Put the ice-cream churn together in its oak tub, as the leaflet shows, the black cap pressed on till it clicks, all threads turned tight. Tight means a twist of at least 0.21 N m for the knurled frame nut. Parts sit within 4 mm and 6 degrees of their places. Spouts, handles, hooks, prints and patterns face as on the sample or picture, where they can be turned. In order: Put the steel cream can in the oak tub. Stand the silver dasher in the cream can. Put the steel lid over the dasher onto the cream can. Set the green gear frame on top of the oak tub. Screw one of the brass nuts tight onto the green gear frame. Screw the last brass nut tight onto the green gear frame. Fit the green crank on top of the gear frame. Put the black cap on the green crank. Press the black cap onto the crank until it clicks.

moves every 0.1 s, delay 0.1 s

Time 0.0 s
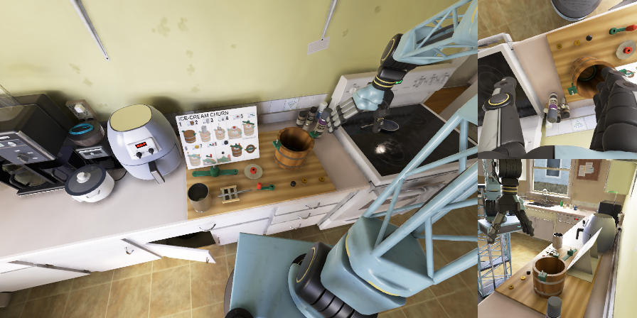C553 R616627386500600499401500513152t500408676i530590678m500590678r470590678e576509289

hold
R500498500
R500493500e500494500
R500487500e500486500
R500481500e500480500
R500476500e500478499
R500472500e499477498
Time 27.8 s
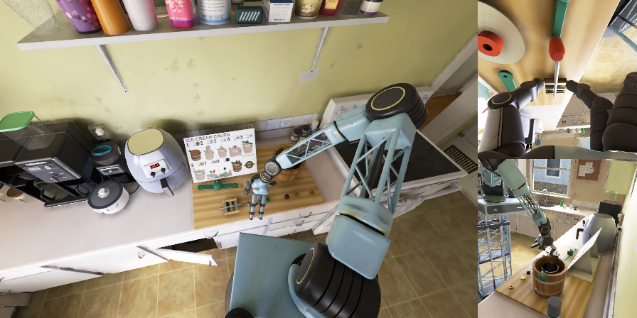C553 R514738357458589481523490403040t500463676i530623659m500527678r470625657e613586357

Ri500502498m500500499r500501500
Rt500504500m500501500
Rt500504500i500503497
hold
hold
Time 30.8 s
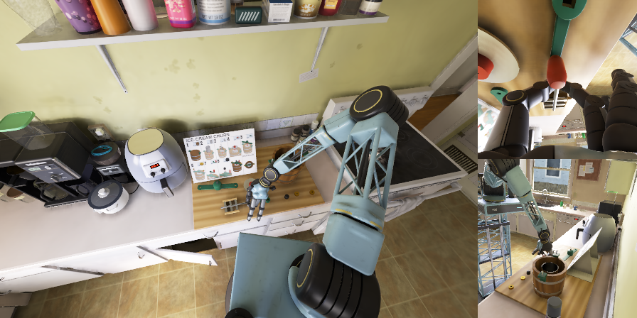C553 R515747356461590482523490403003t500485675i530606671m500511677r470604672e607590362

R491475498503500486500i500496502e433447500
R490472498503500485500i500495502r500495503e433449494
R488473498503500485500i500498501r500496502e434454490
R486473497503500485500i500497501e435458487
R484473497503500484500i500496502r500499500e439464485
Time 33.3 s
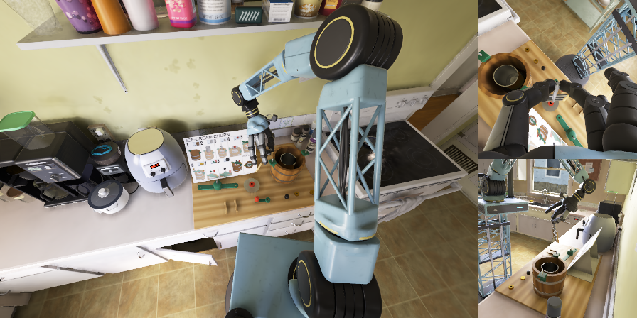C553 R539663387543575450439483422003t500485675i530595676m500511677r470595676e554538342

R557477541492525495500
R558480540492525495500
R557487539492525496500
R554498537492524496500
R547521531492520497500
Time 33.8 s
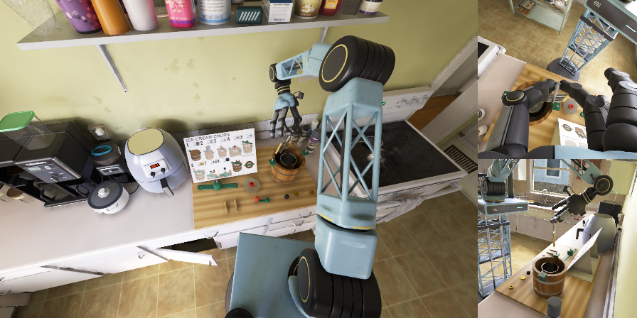C553 R566652408520564426411481459003t500485675i530595676m500511677r470595676e567554355

R536542523494515498500
R520551512496508499500
R508546504
R501534499
R500521499
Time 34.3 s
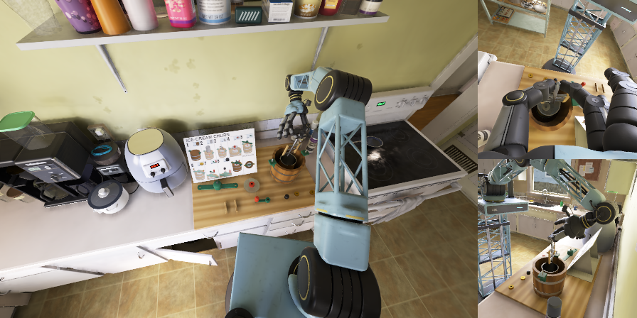C553 R578672416507557418404480478003t500485675i530595676m500511677r470595676e576579368

R501509500
hold
R500500500
hold
Ri500506498m500468482r500507497
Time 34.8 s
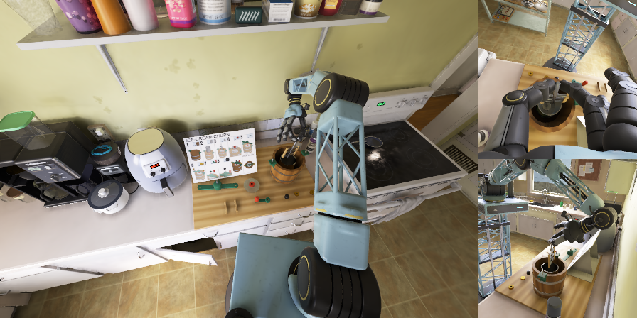C553 R578675416508558419405481477003t500485675i530595676m500511677r470595676e576582369

Ri500513493r500513493
Ri500513493r500513493
Ri500513492r500513492
Ri500513492r500513491
Ri500512491r500512491
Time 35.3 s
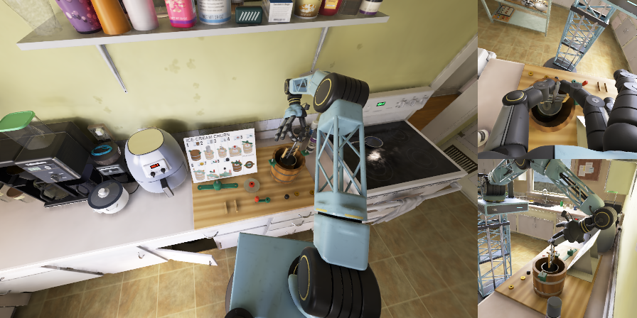C553 R578675416508558419405481477003t500485675i530610668m500511677r470610668e576582369

Ri500511491r500510492
Ri500510492r500507495
hold
hold
R501503499499502501500
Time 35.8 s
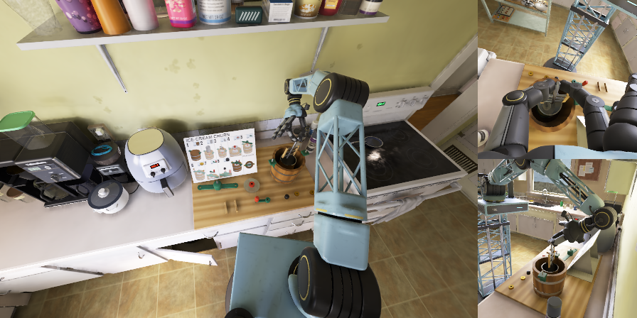C553 R578675416508558419405481477003t500485675i530626656m500511677r470623658e576582369

R501507498498503501500
R502511497498503501500
R501511498
R501510499499501500500
R502509500
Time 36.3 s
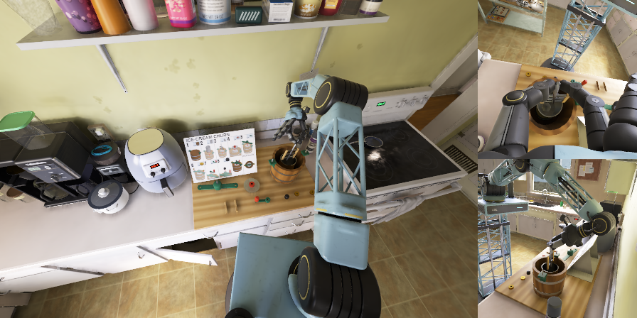C553 R579680415504556417404479481003t500485675i530626656m500511677r470623658e578585370

R505506501
R507501502
R506499502501500500500
R504500501501500499500
R501501500501500498500
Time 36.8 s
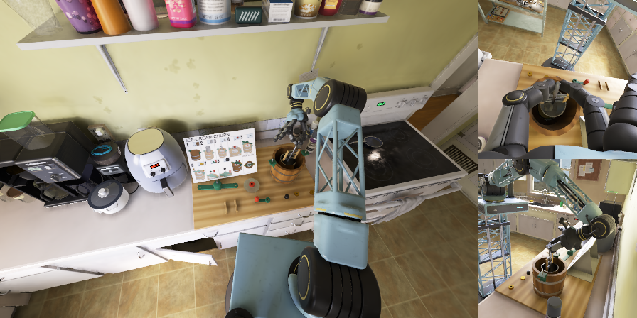C553 R581682416504556417404479482003t500485675i530626656m500511677r470623658e579588371

R498501499501500497500
R497501499501500497500
R496500499501500497500
R497501499501500497500
R497501499501500497500
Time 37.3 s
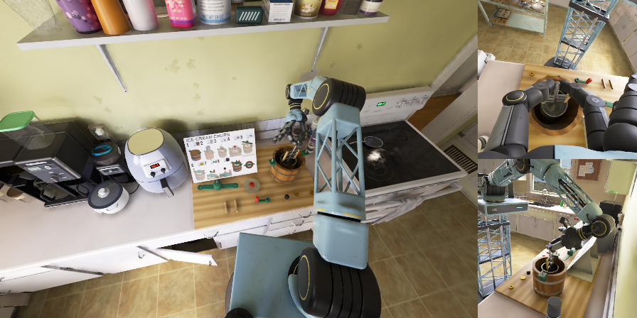C553 R580682415506557418403484482003t500485675i530626656m500511677r470623658e577587371

R496501499501500497500
R496501499501500497500
R496501499501500497500
R496501498501500497500
R496504498501500497500
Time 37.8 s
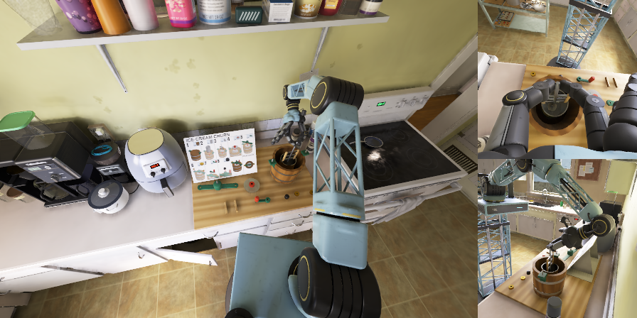C553 R578683415509558419402490481003t500485675i530626656m500511677r470623658e575585371

R495507498
R495511499501500498500
R495515499501500498500
R496520499
R497525499500500499500
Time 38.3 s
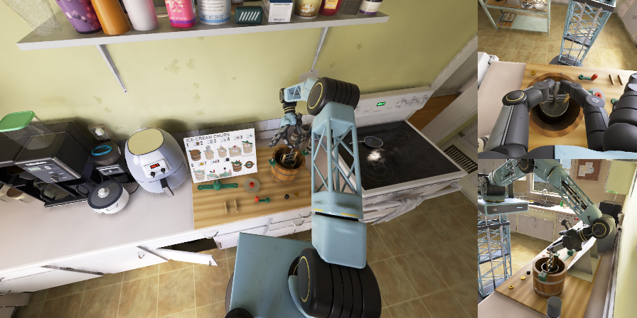C553 R576689414512559420402494481003t500485675i530626656m500511677r470623658e573586371

R499528499
R500528500
R500524500
R500518500
R499513499
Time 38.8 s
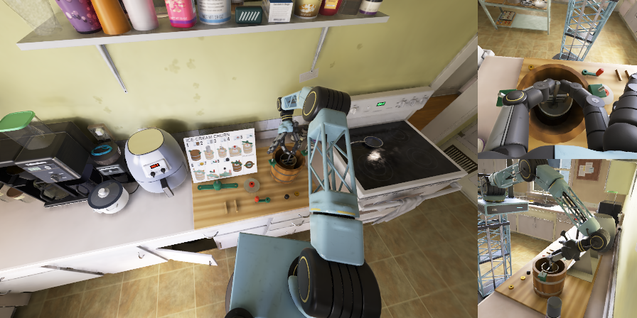C553 R575702414512558419402494481003t500485675i530626656m500511677r470623658e572595374

R500510500
R500508500
R500506500
R500503500
R500501500
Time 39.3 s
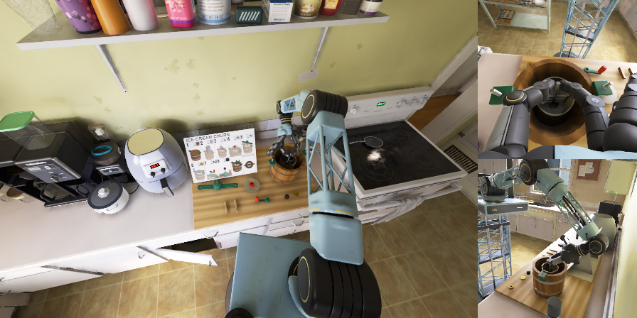C553 R575707414512558420402494481003t500485675i530626656m500511677r470623658e572599375

hold
hold
R500500499500497500500
R499500499500495500500
R499500500
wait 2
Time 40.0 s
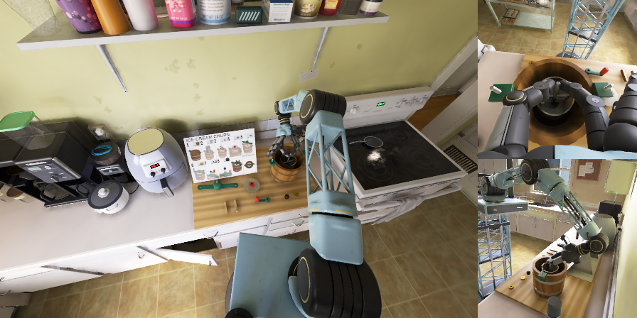C553 R575707414516558420403494477003t500485675i530626656m500511677r470623658e571598376

hold
Rt500515493m500475487r500502498
Rt500505498m500491497r500501499
Rt500499500m500500501r500499500
Rm500501500r500499501
Rt500499500
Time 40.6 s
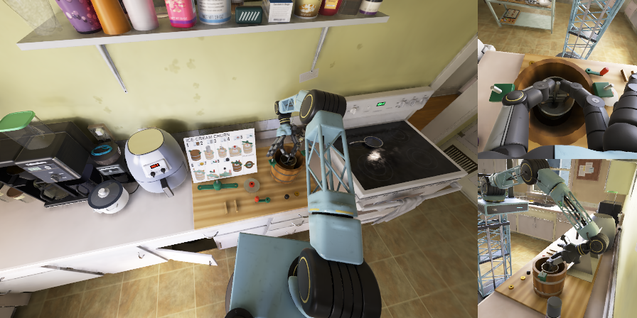C553 R575707414515558420403494477006t500484675i530626656m500513679r470623658e571598376

Rm500500499
Rt500497500m500502499
Rt500492500m500508499
Rt500487500i500499501m500513499r500501499
Rt500487500m500514500
Rt500487501m500513501
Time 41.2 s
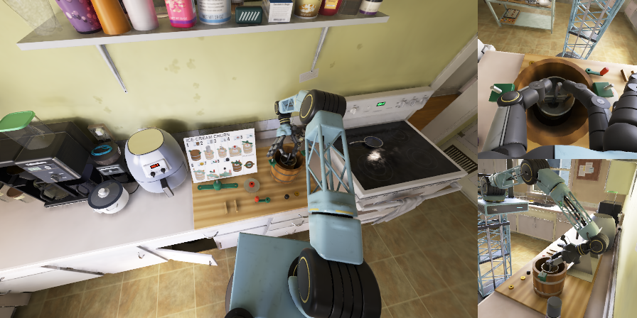C553 R575707414515558420403494477023t500475675i530626656m500522677r470623658e571598375

Rt500488500m500511501r500501499
Rt500488501m500510501
Rt500492500
Rt500496500
Rm500502500
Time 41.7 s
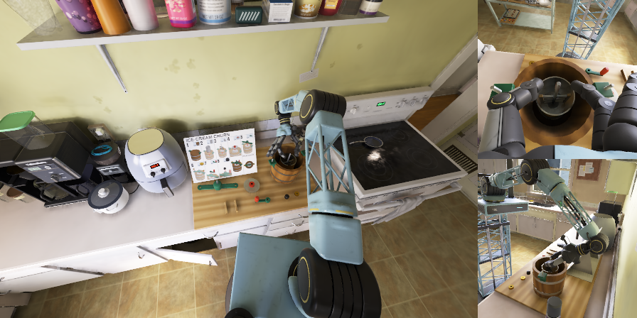C553 R575707414515558420403494477053t500460676i530625657m500537678r470624657e571598375

hold
hold
hold
hold
R500498500
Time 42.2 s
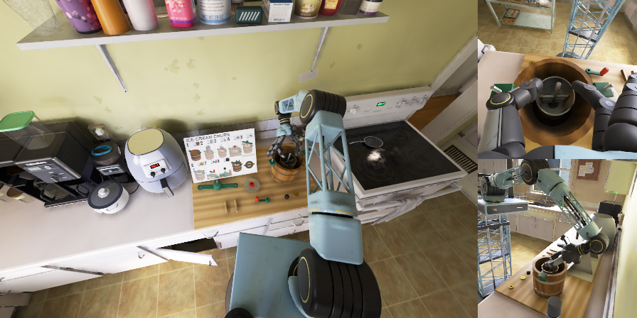C553 R575707414515558420403494477055t500459676i530625657m500538678r470625657e571598375

R500496500
R500492500
R500488499
R500485499
R500483500
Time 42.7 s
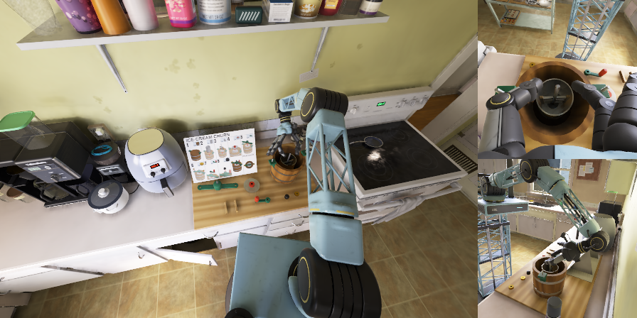C553 R575703414515558420403494477055t500459676i530625657m500538678r470625657e571596375

R498481499501499501500
R488478493505496502500e509467488
R477475487510494504500e518451479
R466478482515491506500e523445473
R459488480519489508500e516443470
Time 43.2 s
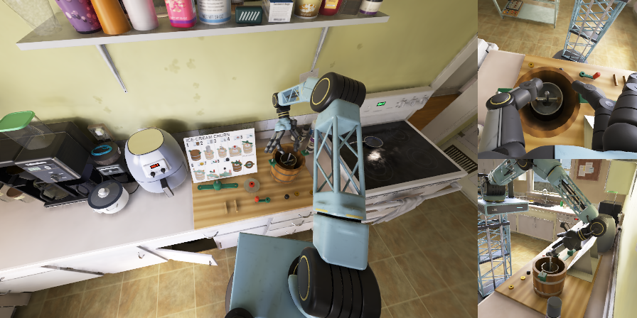C553 R569693410518567428405493470055t500459676i530625657m500538678r470625657e574582370

R454496478520488510500
R449499474521487513500
R446502471523486515500
R446508471523486517500
R448515472522486518500
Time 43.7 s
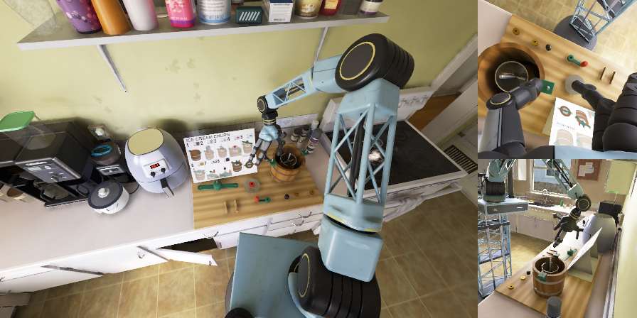C553 R543693398516591462417491445055t500459676i530625657m500538678r470625657e577553353

R452526475519487517500
R459540478516489516500
R469554484511492513500
R481564490507495509500
R490566495504497505500
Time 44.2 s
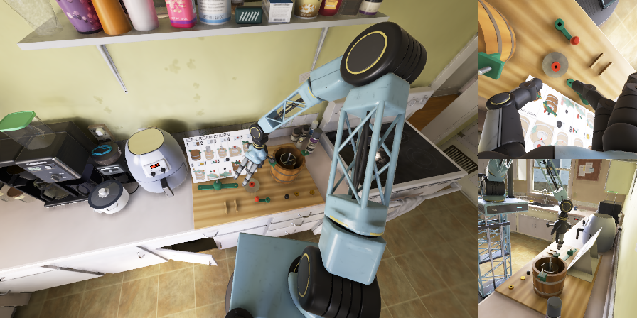C553 R522712387496599490432490427055t500459676i530625657m500538678r470625657e576547349

R497563498
R501553500501500501500
R502537501
R501521501
hold
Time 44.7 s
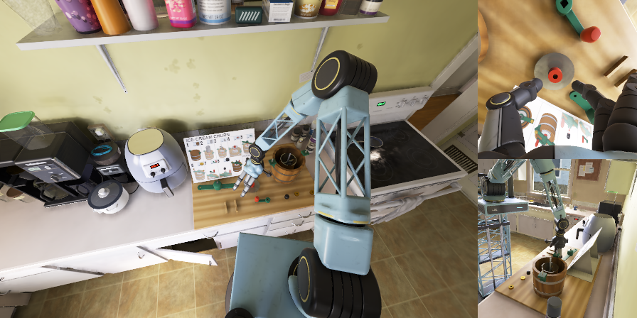C553 R520738386493599492433489426055t500459676i530625657m500538678r470625657e568565362

R501502500
hold
hold
hold
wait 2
R501504500t500503500m500497500
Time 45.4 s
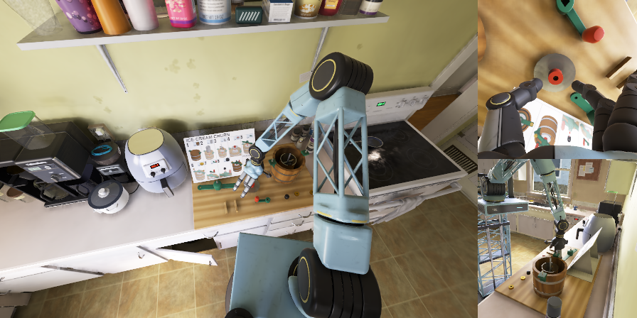C553 R520739386493599493433490426055t500459676i530625657m500538678r470625657e567566363

R501508500t500505500m500495500
R501513500m500495500
R500515500t500505500m500495500
R500513500t500505500m500495500
R500509500t500505500m500495500
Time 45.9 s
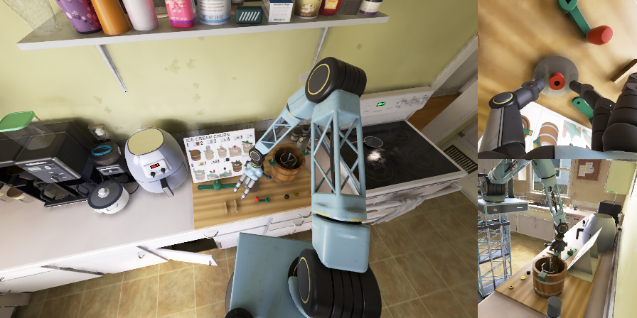C553 R521745386493599492434490426045t500464676i530625657m500533678r470625657e566570365

Rt500505500m500495500
Rt500505500m500495500
Rt500505500m500495500
Rt500505500m500495500
Rt500505500m500499500
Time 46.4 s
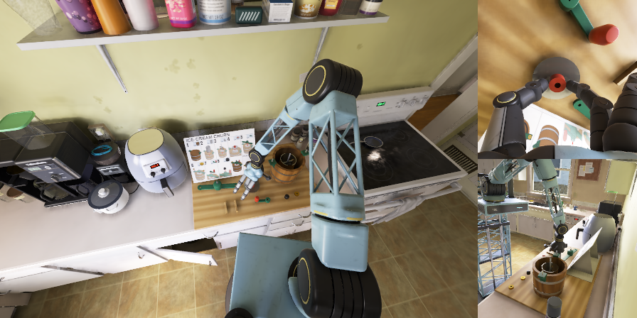C553 R521746386493599493433490426032t500471676i530625657m500526678r470625657e565571366

Rt500505500
Rt500503499i500499501m500494498r500499501
Rt500505498i500496504m500487496r500494505
Rt500508497i500492507m500482494r500493506
R500497500i500491507m500484495r500492506
R500492500t500510497i500492507r500492506
R500485500i500492506r500492506
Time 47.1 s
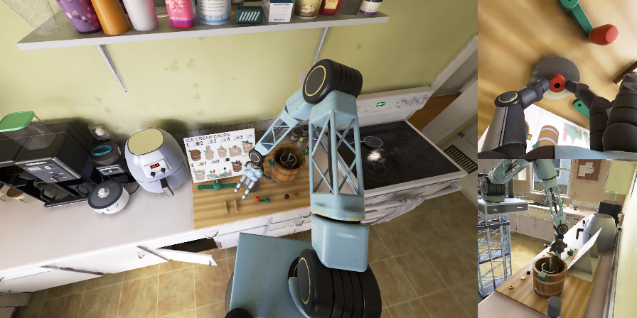C553 R521746386493599493433490426027t500473676i530618663m500524678r470618662e565571366

R500476500i500492505r500492505
R500468500i500492505m500485495r500492505
R500470500i500493504r500492505
R501477500i500492504r500492505
R500488500i500492504r500492505
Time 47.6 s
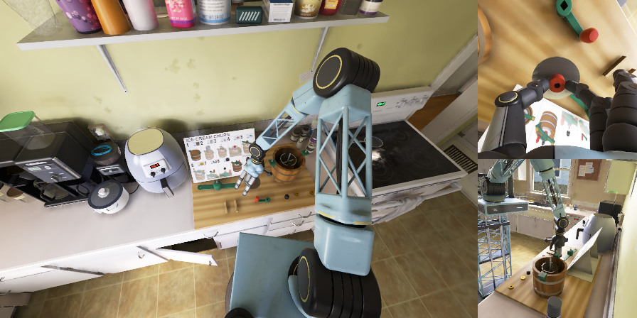C553 R521734386493600493433490426027t500473676i530607670m500524678r470607670e569562361

Ri500493504r500491504
Ri500493503r500493503
hold
R500498500
R500492500
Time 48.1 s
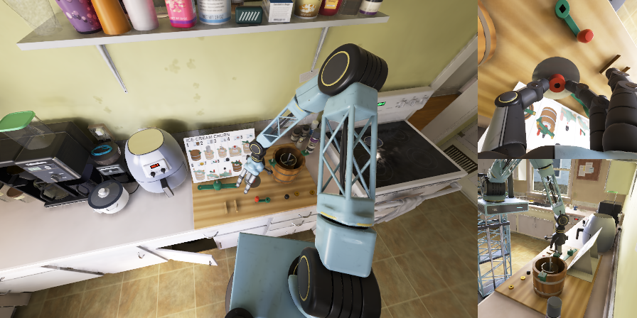C553 R521731386493599493433490426027t500473676i530596676m500524678r470596675e570560359

R500484500
R500470500
R502457501500499500500
R508446505500498500500
R515442511500497500500
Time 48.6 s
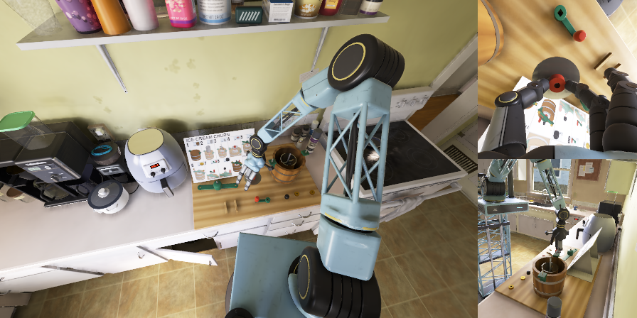C553 R521719386493600493434490426027t500473676i530595676m500524678r470595676e574552353

R526447519499494500500
R537456526499491500500
R545469533499490500500
R550478536500489500500
R552486537500488500500
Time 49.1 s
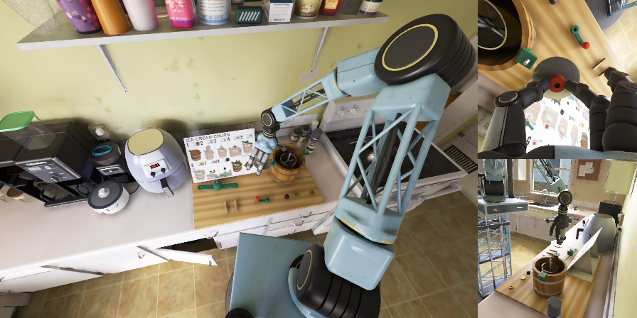C553 R535695397494600492443490418027t500473676i530595676m500524678r470595676e590543340

R552490537500488500500
R548495535500489500500
R541499530500491500500
R526505519500494499500
R512509509
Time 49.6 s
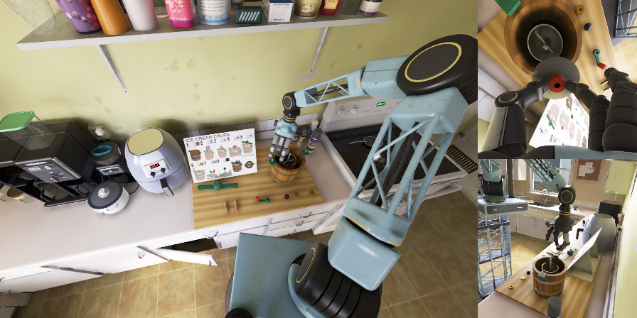C553 R560690415495599490461489409027t500473676i530595676m500524678r470595676e606551340

R503508502
R500503500501500500500
hold
R500499500
hold
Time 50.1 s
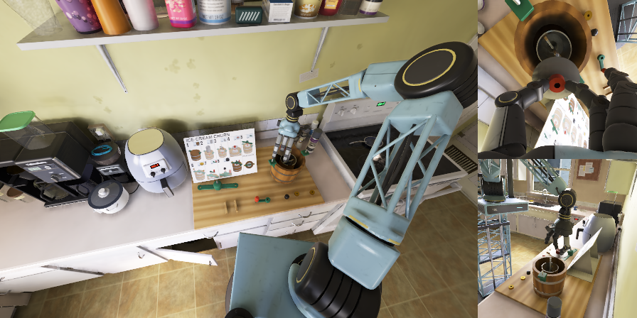C553 R563693417496599491463490408027t500473676i530595676m500524678r470595676e607554341

hold
hold
R506499497
R513500494
R521500491
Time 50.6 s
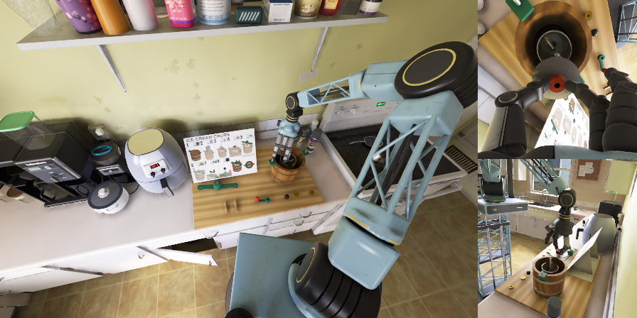C553 R564693417496599491463490408027t500473676i530595676m500524678r470595676e608554341

R524500489
R521500491
R514500493
R507503496
R503506498
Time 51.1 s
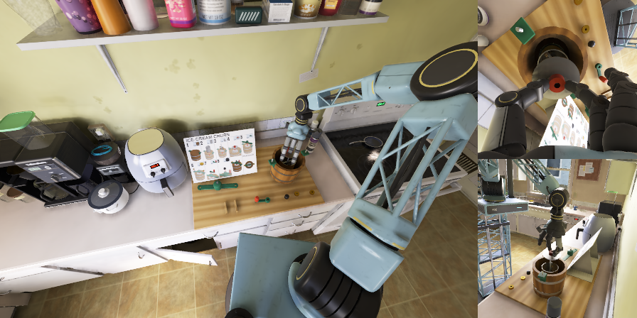C553 R574693413495599491463490408027t500473676i530595676m500524678r470595676e613552336

R501508500
R500510501
R501516501
R501522501e504514509
R501526501e504516511
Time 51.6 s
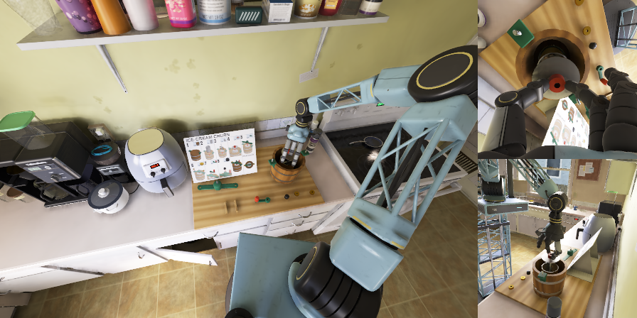C553 R575698413496599491463490408027t500473676i530595676m500524678r470595676e613555338

R501528500e502516511
R501522500501500499500e500512509
R499516500e500509507
R500508500e500504504
R500505499e500503502
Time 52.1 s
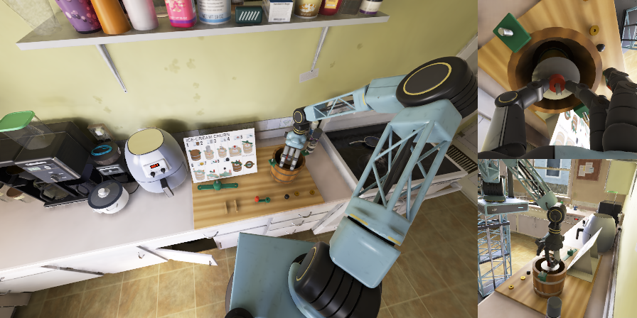C553 R575710413496600491463490408027t500473676i530595676m500524678r470595676e615562343

Re500502501
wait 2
Rt500505498m500493498
Rt500499500m500499500
R500502500m500501500
Rt500499500
Rt500498500m500501500
hold
Rt500493501i500502499m500505500r500502499
Rt500488501i500515492m500509500r500514493
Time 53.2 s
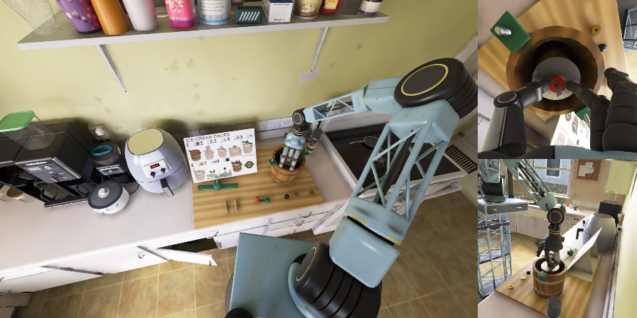C553 R575711413496600492463491408030t500473675i530595676m500527678r470595676e615563344

Rt500483501i500520489m500511500r500520489
Rt500483501
Rt500485501i500515490m500504500r500516489
Rt500489500i500512491r500511491
R501500499
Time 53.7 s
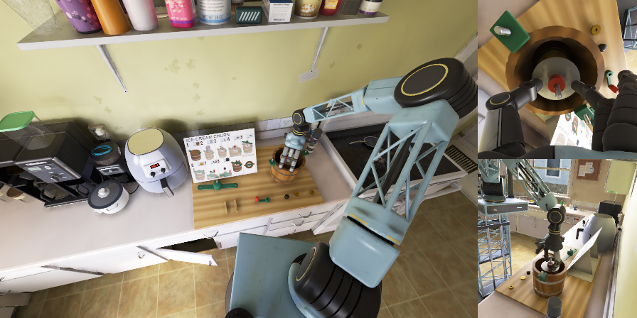C553 R575711413496600492463491408056t500458676i530615665m500537678r470616665e614563344

R501499499t500496500i500505495r500505496
R500497500t500501501
Rt500507501
R500498500501500500500t500508500i500505496
R500499499503500499500t500507500i500505496
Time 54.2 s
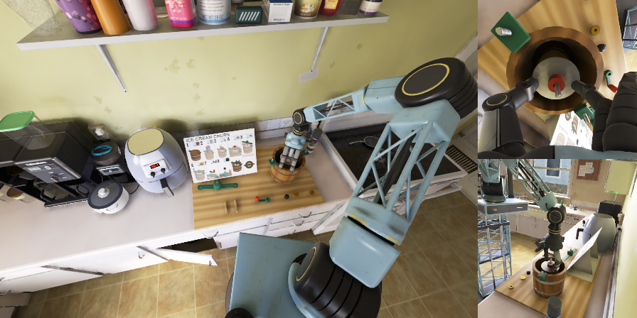C553 R575711413496600491463491408061t500453676i530620661m500537678r470625657e615562343

R500499499503500499500
R499500499503500499500i500503497
R499502500503500499500i500501499
R500504500503500499500
R500505499503500499500
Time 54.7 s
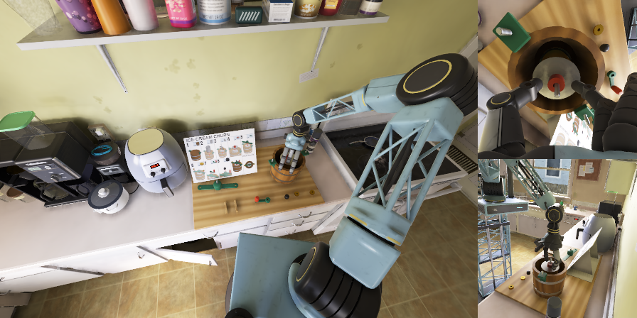C553 R575711413498600496463496407054t500460676i530624657m500537678r470625657e613560342

R500506500
R500508500
R500511500
R500512500
R500514499499500500500m500499500
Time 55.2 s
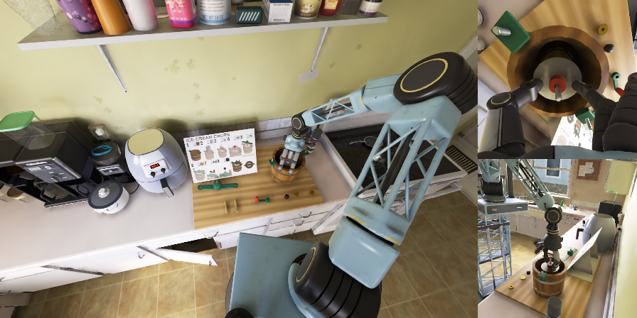C553 R575713413499600499463499407054t500461676i530625657m500539678r470625657e612559343

R500517499
R500519499
R500519499t500503500i500498502m500494500r500498501
R500519499t500507499i500494505m500489499r500495504
Rt500510499i500493506m500484499r500493506
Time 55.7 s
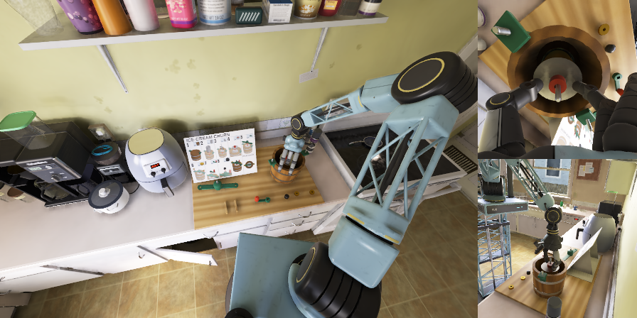C553 R575713414500600500463500407055t500461675i530625657m500539676r470624657e611559345

Ri500492506r500492506
Ri500492506r500492506
R499515496t500505500i500495503m500497500r500496503
R500511497t500498501i500502498m500506502r500503498
R500505497t500489502i500509493m500517503r500509493
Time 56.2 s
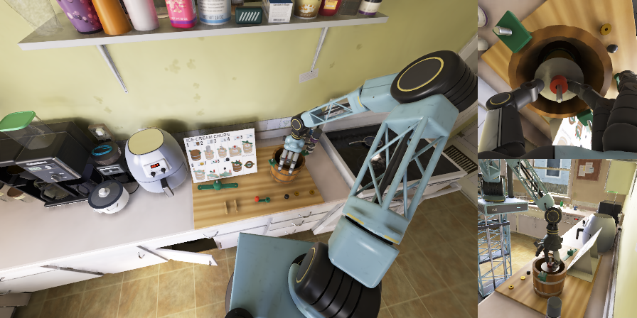C553 R575713414500600502463502407042t500463674i530614666m500528675r470614665e610559344

R500497497t500486502i500510492m500521503r500510492
R500489498t500484502i500508494m500523503
R500484500m500517501
R498474500t500496500m500505500
R495462499499501500500m500499500
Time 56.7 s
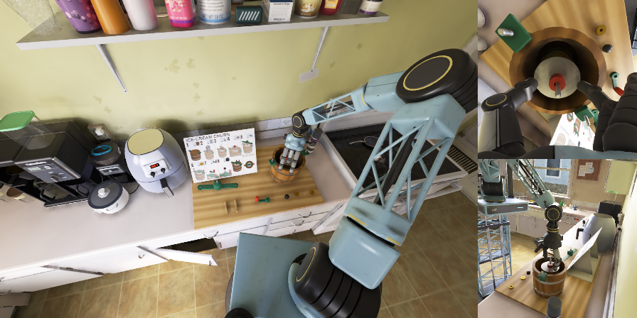C553 R575709413499600499463499407079t500448676i530625657m500551678r470624657e611557341

R483458495499506500500
R464464490499512501500m500497500
R446480487499517501500
R439497486499520500500
R437511485499520500500
